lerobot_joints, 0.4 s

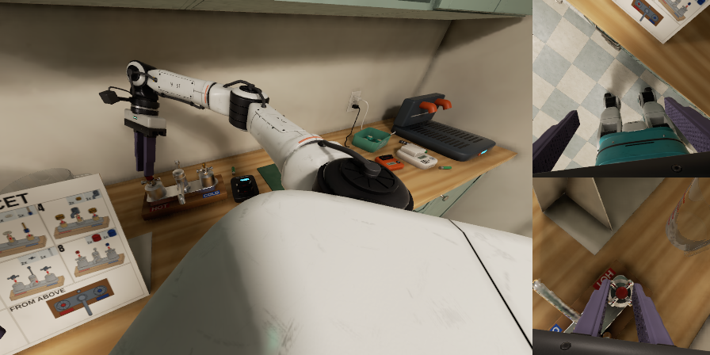R joints 94 49 -83 50 -71 93 -72, 590 -377 161, 10 39 -91, 97 -25 -1, 33. L joints 127 19 -81 102 -51 101 -90, 304 28 324, 0 0 -100, 0 -100 0, 128. Torso joints 389. Base. Head -71 39. Camera 98 -81 489, 25 -73 -64, -95 -32 0
{"right_j1.pos": 94.0, "right_j2.pos": 48.8, "right_j3.pos": -83.0, "right_j4.pos": 49.7, "right_j5.pos": -71.4, "right_j6.pos": 92.7, "right_j7.pos": -72.2, "right_grip.pos": 26, "left_j1.pos": 126.6, "left_j2.pos": 18.6, "left_j3.pos": -81.1, "left_j4.pos": 102.3, "left_j5.pos": -51.1, "left_j6.pos": 100.6, "left_j7.pos": -89.7, "left_grip.pos": 100, "t1.pos": 389.3, "forward.pos": 0.0, "left.pos": 0.0, "turn_left.pos": 0.0, "pan.pos": -71.4, "tilt.pos": 39.4}

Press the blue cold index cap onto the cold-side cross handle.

{"right_j1.pos": 94.3, "right_j2.pos": 65.5, "right_j3.pos": -80.8, "right_j4.pos": 70.5, "right_j5.pos": -69.4, "right_j6.pos": 94.0, "right_j7.pos": -66.5, "right_grip.pos": 26, "left_j1.pos": 126.6, "left_j2.pos": 18.7, "left_j3.pos": -81.1, "left_j4.pos": 102.3, "left_j5.pos": -51.0, "left_j6.pos": 100.6, "left_j7.pos": -89.7, "left_grip.pos": 100, "t1.pos": 389.2, "forward.pos": 0.1, "left.pos": 0.0, "turn_left.pos": 0.0, "pan.pos": -71.4, "tilt.pos": 39.4}
